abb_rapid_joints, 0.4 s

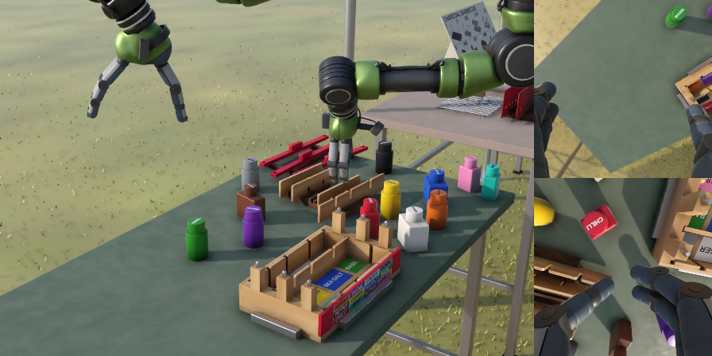R joints -7 -5 94 -38 -99 -76, 413 -246 932, 0 1 -100, 15 99 1, 16, tips 0 -17 146, 12 16 146, -12 16 146. L joints -8 61 30 20 -115 32, 737 88 1164, 17 -2 -99, -92 -36 -15, 126, tips 0 75 145, 12 -74 147, -12 -74 147. Torso joints 841. Base. Camera 310 1200 1529, 17 -91 -39, -98 -18 -1
T_ROB_R: MoveAbsJ [-7.3,-5.4,93.5,-38.4,-98.5,-76.3], vmax, fine, tool0;
T_ROB_R: g_MoveTo 16.2;
T_ROB_R: Set_thumb [0.0,-17.4,145.7];
T_ROB_R: Set_index [11.5,15.9,146.5];
T_ROB_R: Set_middle [-11.5,16.0,146.5];
T_ROB_L: MoveAbsJ [-8.5,60.6,29.8,20.3,-115.2,32.2], vmax, fine, tool0;
T_ROB_L: g_MoveTo 126.1;
T_ROB_L: Set_thumb [0.0,75.2,145.4];
T_ROB_L: Set_index [11.5,-74.1,146.5];
T_ROB_L: Set_middle [-11.5,-74.1,146.5];
Set_torso [841.2];
Set_base [0.0,0.0,0.0];

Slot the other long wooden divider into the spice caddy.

T_ROB_R: MoveAbsJ [0.2,-11.6,97.6,-45.0,-73.4,-107.9], vmax, fine, tool0;
T_ROB_R: g_MoveTo 15.7;
T_ROB_R: Set_thumb [0.0,-17.3,145.8];
T_ROB_R: Set_index [11.5,16.0,146.4];
T_ROB_R: Set_middle [-11.5,16.1,146.4];
